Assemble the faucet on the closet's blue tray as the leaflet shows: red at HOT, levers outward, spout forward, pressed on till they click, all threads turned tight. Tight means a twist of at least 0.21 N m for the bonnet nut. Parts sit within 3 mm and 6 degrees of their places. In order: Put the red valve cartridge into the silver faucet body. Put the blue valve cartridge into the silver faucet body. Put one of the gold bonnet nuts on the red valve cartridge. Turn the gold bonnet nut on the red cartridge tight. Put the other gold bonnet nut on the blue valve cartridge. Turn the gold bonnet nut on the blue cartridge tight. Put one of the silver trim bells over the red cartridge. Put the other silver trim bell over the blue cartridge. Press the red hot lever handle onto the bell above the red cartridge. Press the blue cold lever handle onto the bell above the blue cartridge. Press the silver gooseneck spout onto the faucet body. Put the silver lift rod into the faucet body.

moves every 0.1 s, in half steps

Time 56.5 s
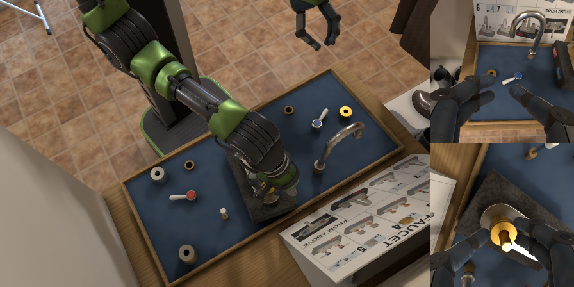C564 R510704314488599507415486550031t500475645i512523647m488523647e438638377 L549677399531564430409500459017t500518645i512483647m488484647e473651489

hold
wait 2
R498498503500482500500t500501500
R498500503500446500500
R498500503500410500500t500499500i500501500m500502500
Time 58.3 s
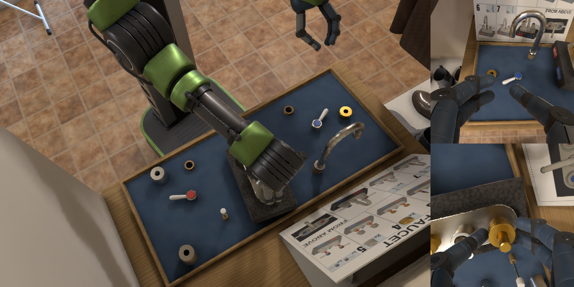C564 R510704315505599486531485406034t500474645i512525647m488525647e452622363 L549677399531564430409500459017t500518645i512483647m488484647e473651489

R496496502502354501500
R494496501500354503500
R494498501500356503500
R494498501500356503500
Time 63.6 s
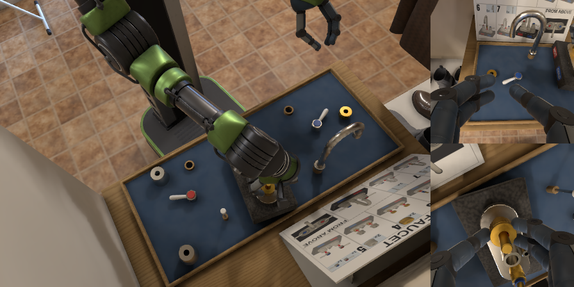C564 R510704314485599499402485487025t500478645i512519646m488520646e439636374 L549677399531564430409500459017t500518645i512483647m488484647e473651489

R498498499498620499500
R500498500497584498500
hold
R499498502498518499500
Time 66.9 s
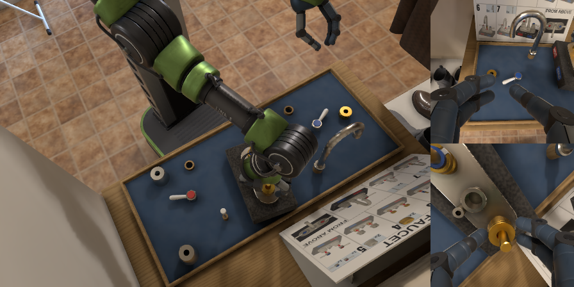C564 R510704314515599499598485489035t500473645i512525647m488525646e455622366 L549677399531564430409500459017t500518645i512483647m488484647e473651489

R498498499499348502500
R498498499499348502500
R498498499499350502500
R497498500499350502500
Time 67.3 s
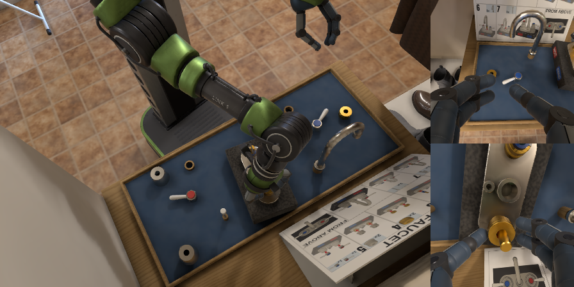C564 R510704314511599510573485566035t500473645i512525647m488525646e450629373 L549677399531564430409500459017t500518645i512483647m488484647e473651489

R497498500497350500500
R500498500497350500500
R500498500498354499500
R500498500498364499500
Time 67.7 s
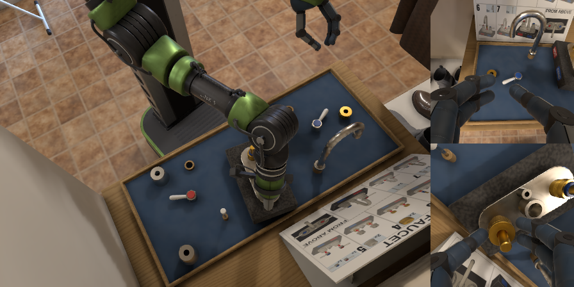C564 R510704315499599515500485599035t500473645i512525647m488525646e443636377 L549677399531564430409500459017t500518645i512483647m488484647e473651489

R500498497497392498500
R500498497497434498500
R498498499
hold
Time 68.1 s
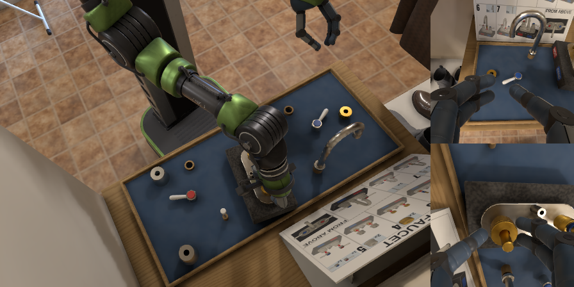C564 R510704314493599512455486588035t500473645i512525647m488525646e440638378 L549677399531564430409500459017t500518645i512483647m488484647e473651489

hold
hold
Rt500503500i500496500m500496500
Rt500504500i500495500
Rt500504500i500495500m500496500
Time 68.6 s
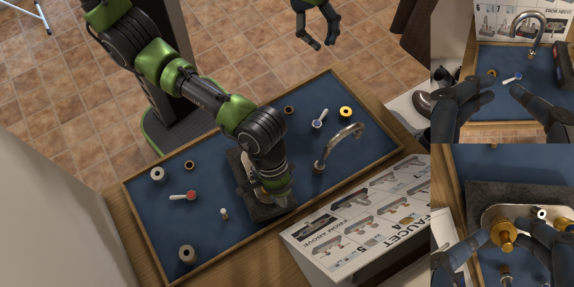C564 R510704314493599512454486588032t500475645i512523647m488524646e440638378 L549677399531564430409500459017t500518645i512483647m488484647e473651489

Rt500504500i500495500m500496500
Rt500504500i500500499m500501500
Rt500506498i500494498m500495499
Rt500514495i500487496m500489497
Rt500520492i500482494m500483494
hold
Rt500519492i500482494m500484494
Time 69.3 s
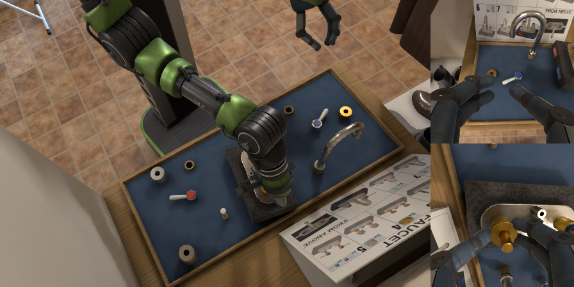C564 R510704314493599512454486588024t500480645i512520646m488520646e440638378 L549677399531564430409500459017t500518645i512483647m488484647e473651489

R499498502500504500500
R497498500500536500500
R496498502500572500500
R496498502500606500500
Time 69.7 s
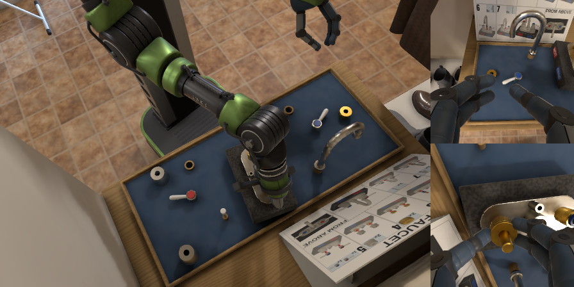C564 R510704314496599514475486596024t500479644i512520646m488520646e441637378 L549677399531564430409500459017t500518645i512483647m488484647e473651489

R495498503500628500500
R495498503500640500500
R495498503499644502500
R495498503499646502500
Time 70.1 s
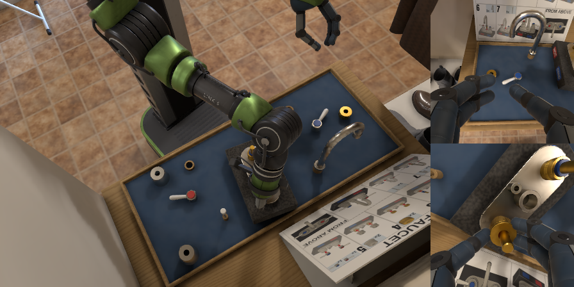C564 R510704314507599513548485586023t500479644i512519646m488519646e446633376 L549677399531564430409500459017t500518645i512483647m488484647e473651489

R496498505499646502500
R496498505499646502500
R498498506500646503500
R498498506502646501500
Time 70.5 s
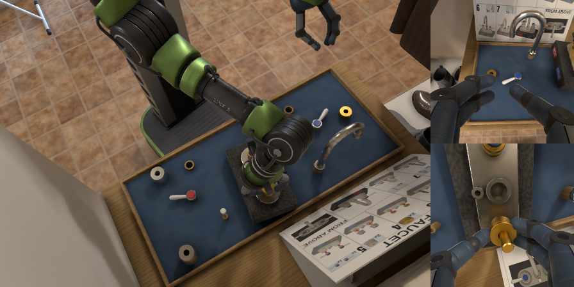C564 R509704314514599503596485524024t500479645i512519646m488519646e452626370 L549677399531564430409500459017t500518645i512483647m488484647e473651489

R498498506502646501500
R498498506502646501500
R501498506502646501500
R501498506503646500500
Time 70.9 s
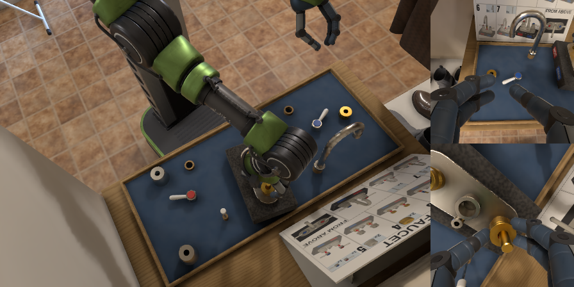C564 R509704315512599491584486447024t500478645i512519646m488519646e455620364 L549677399531564430409500459017t500518645i512483647m488484647e473651489

R502498504501646498500
R502498504501646498500
R505498504501646498500
R505498504501646498500
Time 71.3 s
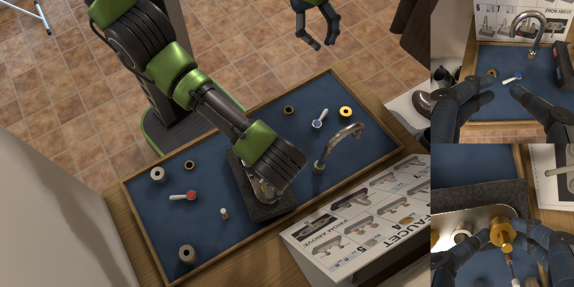C564 R510704315502599485519485403023t500479645i512519646m488519646e452621363 L549677399531564430409500459017t500518645i512483647m488484647e473651489

R504498501502646497500
R504500501501646496500i500485495m500486495
R504500501501646496500
R503500500500648497500
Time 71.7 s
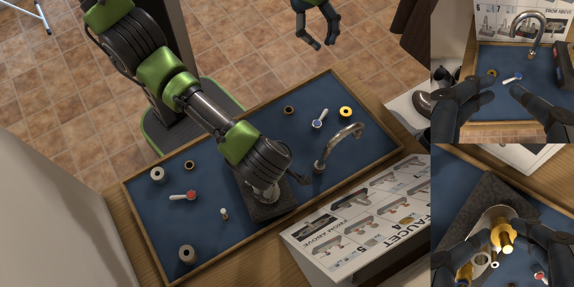C564 R510704315491599488444485419023t500479644i512518646m488520646e446628366 L549677399531564430409500459017t500518645i512483647m488484647e473651489

R501500498500646497500
R497500500500638497500i500488495m500483494
R495500506500624497500i500491496m500481493
R494500511501586496500i500495498m500479492
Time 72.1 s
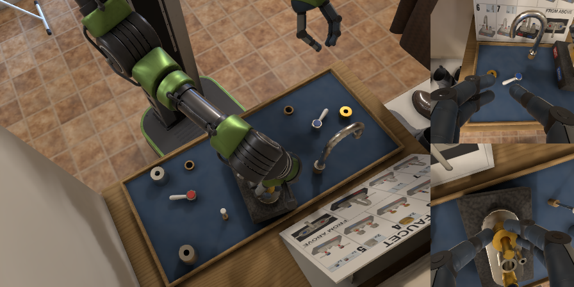C564 R511704313485599495405485472018t500482643i512510644m488523647e441634371 L549677399531564430409500459017t500518645i512483647m488484647e473651489

Ri500498499m500477492
R494500518501520498500i500494497m500481494
hold
hold
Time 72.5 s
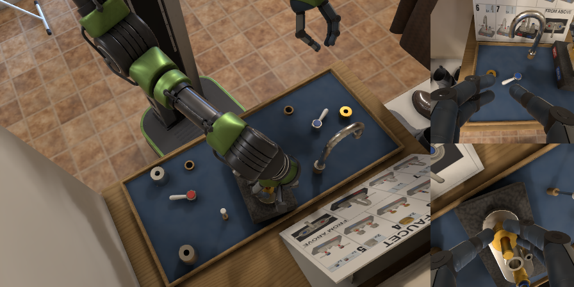C564 R511704312487599498401486492017t500482643i512509644m488524647e439636373 L549677399531564430409500459017t500518645i512483647m488484647e473651489

hold
hold
Rt500508497i500497498m500490497
Rt500501500i500500501m500499500
Rt500499500i500502500m500501500
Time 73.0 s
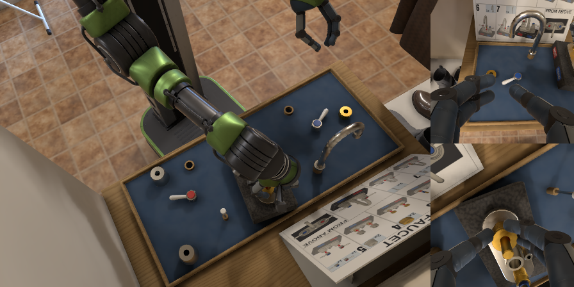C564 R511704313486599498401486492020t500481644i512510644m488524647e439636373 L549677399531564430409500459017t500518645i512483647m488484647e473651489

Rt500498500i500502500m500503500
Rt500498499i500502499m500504499
Rt500496500i500509500m500505500
Rt500494501i500513501m500501500
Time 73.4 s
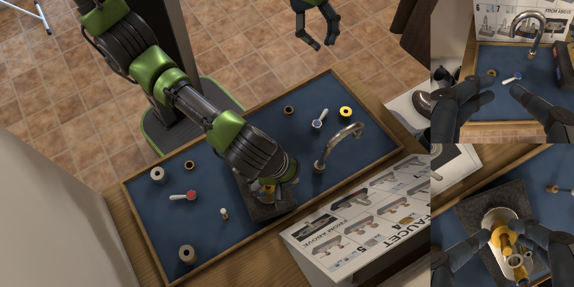C564 R510704314486599499401486492029t500477644i512517645m488528647e439636374 L549677399531564430409500459017t500518645i512483647m488484647e473651489

Rt500493502i500513502m500499500
Rt500497501i500510501
Ri500503501
R500492500i500499500
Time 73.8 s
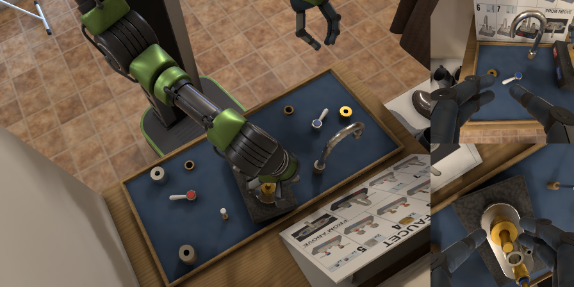C564 R511704315486599499401486492040t500471645i512530646m488528647e439636374 L549677399531564430409500459017t500518645i512483647m488484647e473651489

R500482500i500497500
R500466500
R500450503
R502440501
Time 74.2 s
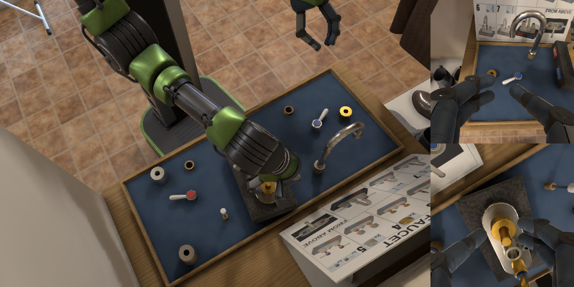C564 R511700315486599499401486492039t500472645i512527646m488527647e439636374 L549677399531564430409500459017t500518645i512483647m488484647e473651489

R503436502
R502446501
hold
R499482502
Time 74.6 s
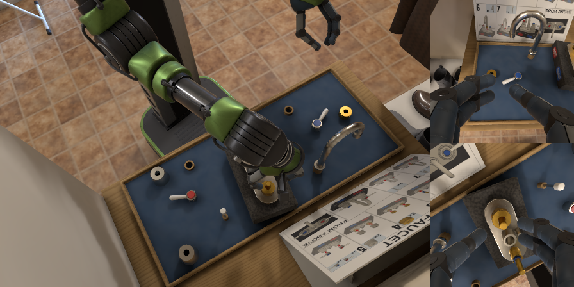C564 R511691315486599499401486492039t500472645i512527646m488527647e439636374 L549677399531564430409500459017t500518645i512483647m488484647e473651489

hold
hold
hold
R480492497495496493500 L513524487508498506500t500505500i500496500m500495500
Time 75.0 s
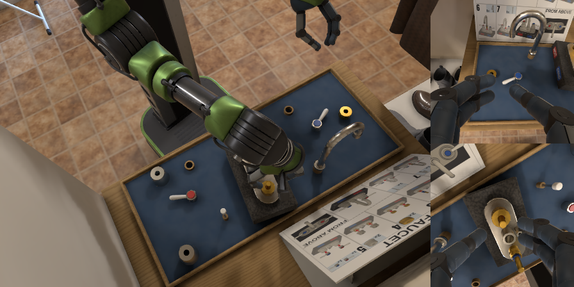C564 R511691315486599499401486492039t500472645i512527646m488527647e439636374 L549677399531564430409500459017t500518645i512483647m488484647e473651489

R458486492487490487500 L528552471517496514500t500510500i500490500m500490500
R419476480475476477500 L547586453531488525500
R389466469464462469500 L559606447542478533500
R362460468454446464500 L565616444554468538500m500497500
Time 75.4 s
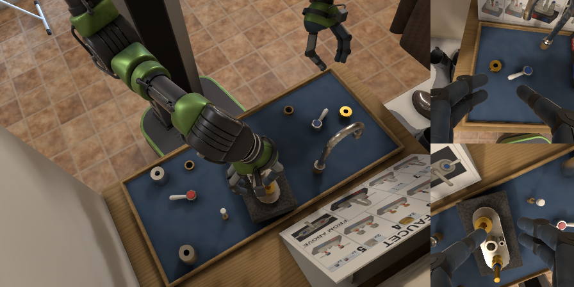C564 R499687311500599484402497479039t500472645i512527646m488527647e429643380 L557692392526579444412495452036t500527645i512474647m488474647e484652482

R345460477447438464500 L563612445562460538500
R334464497442438464500 L558598446566452536500
R328470518440444466500 L549580444565448534500
R328474540442456470500 L537558440563450527500
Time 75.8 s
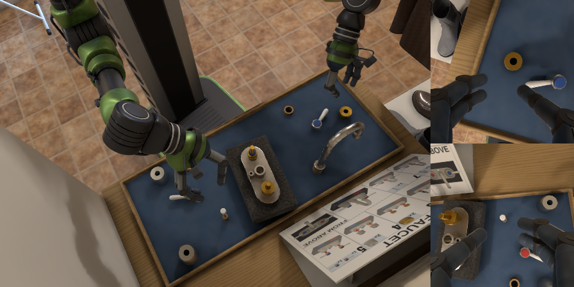C564 R473681309529587459415504448039t500472645i512527646m488527647e408651397 L566709384517597482429499430037t500527645i512473647m488473647e503650466

R331478556449470475500 L525536433555456520500
R336482567456486478500 L512516436544468515500
R343486570464498482500 L502504446531478509500
R365490562471508485500 L497498465
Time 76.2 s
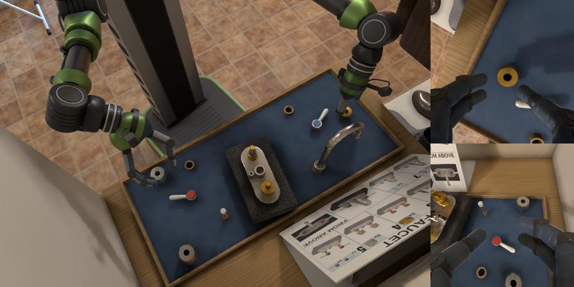C564 R447678318543570443420501440039t500472645i512527646m488527647e400652422 L568712374509599509442513420037t500527645i512473647m488473647e516642449

R393492548480512490500 L498496483509494502500
R434494529
R465498516 L500498500500500500500
hold
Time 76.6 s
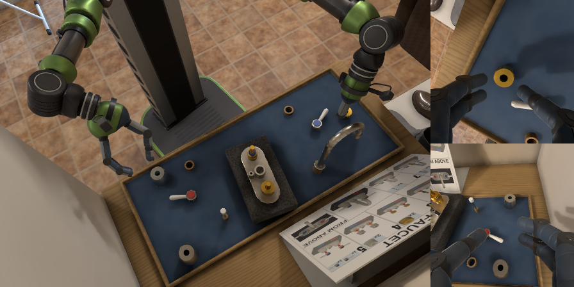C564 R437677323543564437417500444039t500472645i512527646m488527647e403649434 L568712373508599512443514419037t500527645i512473647m488473647e518640445

R494500501500502500500
R497500500
hold
L498508503
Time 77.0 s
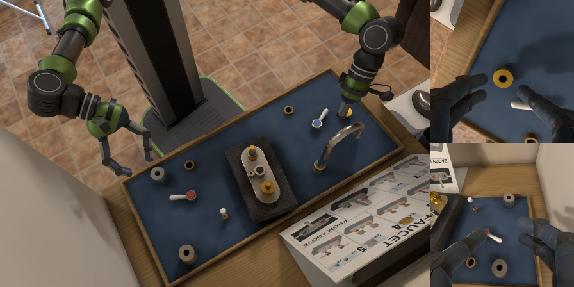C564 R436677323543564437417500444039t500472645i512527646m488527647e403649435 L568712373508599511443514419037t500527645i512473647m488473647e517640445

L500524503
L500538503
L503544502
L502540504
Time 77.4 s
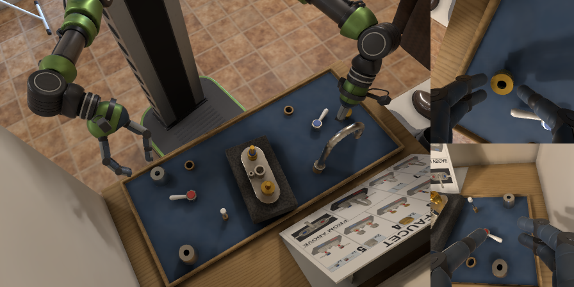C564 R436677323543564437417500444039t500472645i512527646m488527647e403649435 L568718373508599511443514419037t500527645i512473647m488473647e518639444

L499534504
L499524504
hold
L499504502
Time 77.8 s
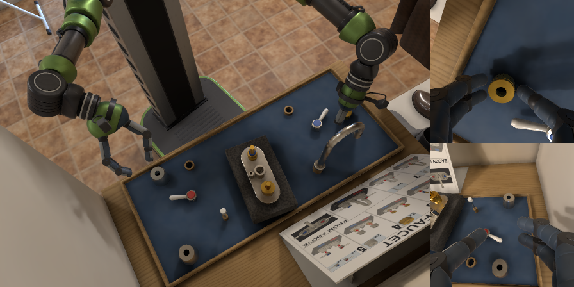C564 R436677323543564437417500444039t500472645i512527646m488527647e403649435 L568722374508599511443514419037t500527645i512473647m488473647e519638443

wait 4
L497498500
hold
hold
hold
Lt500496500i500504500m500504500
Li500505500m500505500
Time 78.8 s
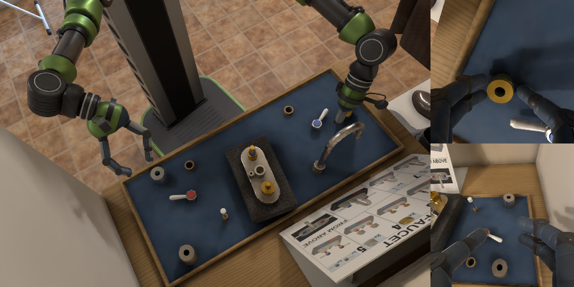C564 R436677323543564437417500444039t500472645i512527646m488527647e403649435 L568722373508599511443514419036t500527645i512474647m488474647e519638443

Lt500496500i500505500m500505500
Lt500496500i500505500m500505500
Lt500496500i500505500m500501500
Lt500501500i500502500
Lt500497499i500503499m500504499
Lt500493498i500506498m500507498
Lt500494498i500504498m500506498
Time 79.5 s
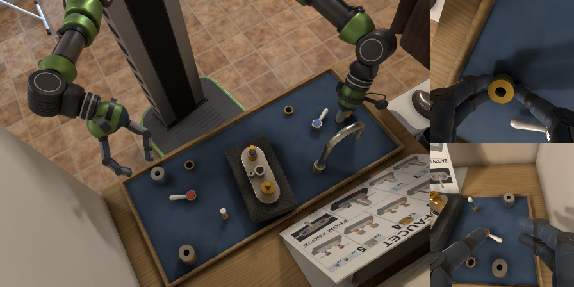C564 R436677323543564437417500444039t500472645i512527646m488527647e403649435 L568722373508599511443514419026t500522645i512480647m488479647e519638443

Lt500493498i500505498
hold
Lm500505499
hold
L499492502t500493498
L499484502
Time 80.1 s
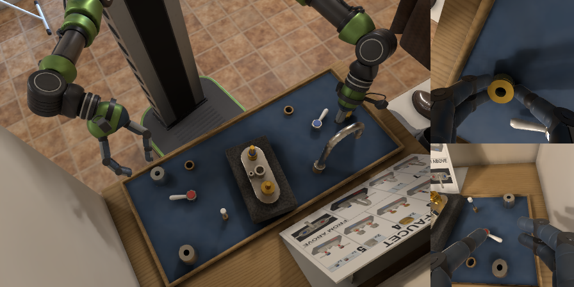C564 R436677323543564437417500444039t500472645i512527646m488527647e403649435 L568722373508599511443514419025t500522645i512480646m488479647e519638443

L498474503
L498468503
L498464503
L499466502
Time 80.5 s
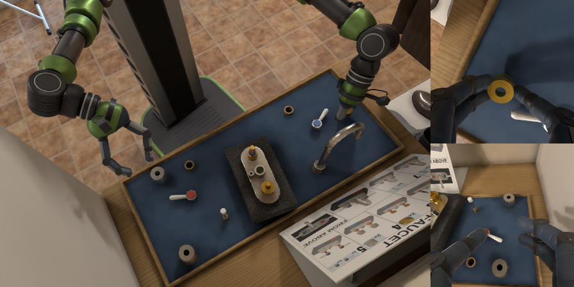C564 R436677323543564437417500444039t500472645i512527646m488527647e403649435 L568718373508599511443514419025t500522645i512480646m488479647e518639445

L499474502t500492497i500506498m500507498
Lt500491497i500507498m500508498
Lt500490497m500508497
Lt500491497
